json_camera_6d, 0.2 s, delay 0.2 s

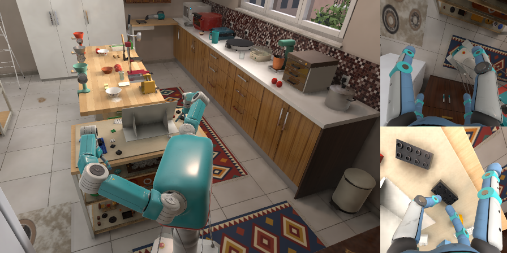R -29 -56 2102, -5 82 56, 49 51 -71, 16, tips 0 -15 123, 92 0 112, 0 15 123, -96 0 108. L -489 208 1326, -4 83 55, 15 -54 83, 126, tips 0 73 123, 73 0 123, 0 -73 123, -73 0 123. Base. Camera 1202, 4 -83 -56
{"right": {"position": [-0.029, -0.056, 2.102], "rotation": [0.872, -0.241, 0.426, 0.487, 0.513, -0.707], "gripper": 0.016, "thumb": [0.000, -0.015, 0.123], "index": [0.092, 0.000, 0.112], "middle": [0.000, 0.015, 0.123], "ring": [-0.096, 0.000, 0.108]}, "left": {"position": [-0.489, 0.208, 1.326], "rotation": [-0.988, -0.118, 0.101, 0.149, -0.543, 0.826], "gripper": 0.126, "thumb": [0.000, 0.073, 0.123], "index": [0.073, 0.000, 0.123], "middle": [0.000, -0.073, 0.123], "ring": [-0.073, 0.000, 0.123]}, "base": [0.000, 0.000, 0.000]}

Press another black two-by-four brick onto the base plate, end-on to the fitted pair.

{"right": {"position": [-0.025, -0.037, 2.114], "rotation": [0.873, -0.241, 0.424, 0.486, 0.513, -0.708], "gripper": 0.016, "thumb": [0.000, -0.015, 0.123], "index": [0.096, 0.000, 0.109], "middle": [0.000, 0.015, 0.123], "ring": [-0.096, 0.000, 0.108]}, "left": {"position": [-0.489, 0.208, 1.326], "rotation": [-0.988, -0.118, 0.101, 0.149, -0.543, 0.826], "gripper": 0.126, "thumb": [0.000, 0.073, 0.123], "index": [0.073, 0.000, 0.123], "middle": [0.000, -0.073, 0.123], "ring": [-0.073, 0.000, 0.123]}, "base": [0.000, 0.000, 0.000]}
